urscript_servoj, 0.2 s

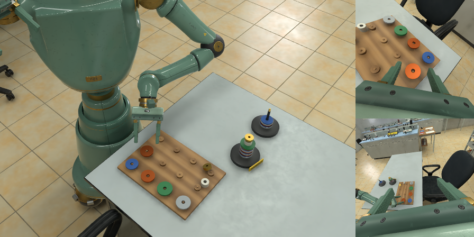R joints 94 54 -38 130 -116 91 3, 411 -130 580, 59 65 -48, 75 -66 4, 110. L joints 20 49 -67 128 8 -74 -90, 379 161 73, 70 -18 -69, -24 -97 1, 67. Torso joints 349. Base. Camera 1210 119 1106, -66 12 -74, 19 98 0
servoj([1.6427, 0.9398, -0.6582, 2.2729, -2.0288, 1.5914, 0.0545]) # right
rq_move(0) # right
servoj([0.3405, 0.8626, -1.1630, 2.2323, 0.1450, -1.2935, -1.5784]) # left
rq_move(101) # left
set_torso([0.349])
set_base([0.000, 0.000, 0.0000])

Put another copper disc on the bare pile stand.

servoj([0.3447, 0.8337, -1.1856, 2.1383, 0.0876, -1.2111, -1.5849]) # left
set_base([0.000, 0.000, 0.0002])
